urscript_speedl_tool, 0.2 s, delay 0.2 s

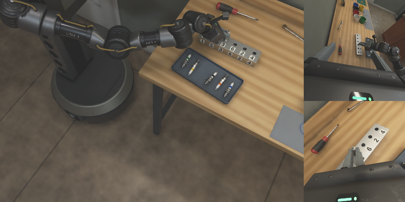R 302 998 774, 71 66 24, 32 0 -95, 9. L 199 724 1026, 59 56 -59, -64 -13 -76, 110. Camera 1081, -1 91 42, 100 1 0

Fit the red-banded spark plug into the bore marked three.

speedl(in_tool([-0.002, -0.002, 0.000, 0.00, 0.00, 0.00]), a=5) # right
rq_move(255) # right
speedl(in_tool([0.000, 0.000, 0.000, 0.00, 0.00, 0.00]), a=5) # left
rq_move(0) # left
